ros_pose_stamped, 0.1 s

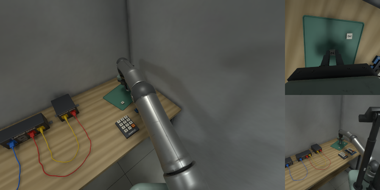R 730 264 36, 10 -5 -99, -42 -91 0, 18. Base. Head 0 45. Camera 14 150 683, 71 0 -71, 1 -100 0
pose: {position: {x: 0.7302, y: 0.2644, z: 0.0357}, orientation: {x: 0.976, y: -0.213, z: 0.053, w: 0.013}}
gripper: {position: 0.0177}
base: {forward: 0.0000, left: 0.0000, turn_left: 0.000}
head: {pan: 0.006, tilt: 0.784}

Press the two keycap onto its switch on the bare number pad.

pose: {position: {x: 0.7013, y: 0.2433, z: 0.0547}, orientation: {x: 0.970, y: -0.238, z: 0.053, w: 0.014}}
gripper: {position: 0.0001}
base: {forward: -0.0001, left: 0.0002, turn_left: 0.000}
head: {pan: 0.009, tilt: 0.781}
